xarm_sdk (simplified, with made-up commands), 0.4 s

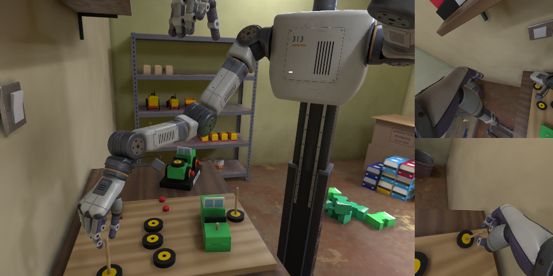R 706 -267 937, 3 1 -100, 98 17 3, 11, tips 15 28 124, 15 66 125, 7 43 74, -10 40 66, -22 39 60. L 620 -81 1386, 0 0 -100, -100 0 0, 96, tips 15 12 123, 21 -106 124, 4 -106 125, -13 -107 122, -28 -104 102. Base. Camera 1033 211 1351, -80 -51 -30, -55 84 3
right.set_servo_cartesian([706.0, -267.0, 936.5, 178.2, 0.0, 99.9])
right.set_gripper_position(102)
right.move_thumb(15.1, 28.0, 124.5)
right.move_index(15.0, 65.7, 125.2)
right.move_middle(6.6, 43.3, 74.2)
right.move_ring(-9.8, 39.8, 66.0)
right.move_little(-21.6, 38.6, 59.7)
left.set_servo_cartesian([619.7, -80.7, 1386.2, 179.9, 0.0, -90.0])
left.set_gripper_position(850)
left.move_thumb(15.1, 12.0, 123.1)
left.move_index(21.1, -105.7, 124.2)
left.move_middle(4.0, -106.2, 125.3)
left.move_ring(-12.5, -106.9, 121.6)
left.move_little(-28.1, -104.4, 102.2)
base.move(0.0, 0.0, 0.0)

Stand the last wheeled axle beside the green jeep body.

right.set_servo_cartesian([706.5, -267.1, 924.6, 178.2, 0.0, 99.4])
right.set_gripper_position(0)
right.move_thumb(15.2, 36.4, 124.5)
right.move_index(16.3, 57.5, 125.3)
right.move_middle(6.5, 43.3, 74.0)
right.move_ring(-9.9, 40.5, 65.2)
right.move_little(-21.0, 39.4, 58.9)
left.set_servo_cartesian([620.0, -80.4, 1386.3, 179.9, 0.0, -90.0])
